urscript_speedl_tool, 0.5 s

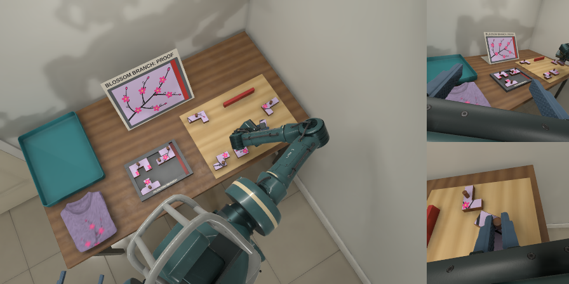R 226 1245 515, 62 59 52, 63 1 -77, 12. L -423 1063 -81, 9 8 99, 99 11 -10, 110. Base. Camera 1349, 0 94 34, 100 0 0

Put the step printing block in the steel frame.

speedl(in_tool([-0.059, -0.076, -0.091, 0.59, 0.04, -0.41]), a=5) # right
rq_move(254) # right
speedl(in_tool([0.000, 0.000, 0.000, 0.00, 0.00, 0.00]), a=5) # left
rq_move(0) # left
set_base([0.000, 0.000, 0.000])
